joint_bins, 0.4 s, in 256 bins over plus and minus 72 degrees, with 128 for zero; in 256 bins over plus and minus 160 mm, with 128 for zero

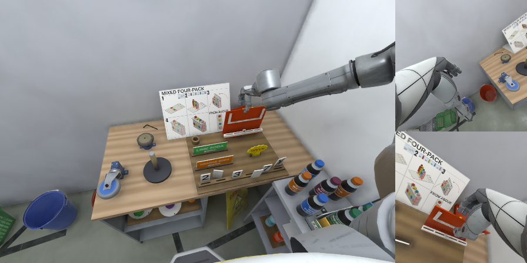R joints 86 71 -117 103 39 -35 93, 701 -372 1088, 0 0 -100, 99 -11 0, 41, tips 14 22 134, 25 79 136, 7 79 136, -11 80 131. L joints -4 83 50 126 92 -100 30, 419 529 1415, 0 0 -100, -100 0 0, 104, tips 9 10 133, 25 -112 135, 7 -113 135, -11 -113 131. Torso joints 911. Base. Head -12 48. Camera 132 -16 1608, 65 -14 -75, -21 -98 0

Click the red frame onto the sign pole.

128 125 122 110 143 150 104 102 128 128 128 128 128 128 128 128 128 128 128 128 128 128 128 128 128 128 128 255 128 128 128 128 128 128 128 128 128 128 128 128 128 128 128 128 128 128
